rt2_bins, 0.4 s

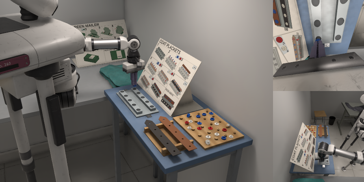R 743 110 60, 0 -1 -100, -98 21 0, 3. Camera -254 -898 741, 63 63 -46, 70 -71 -1

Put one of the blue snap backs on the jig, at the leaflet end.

0 127 127 124 128 128 128 255
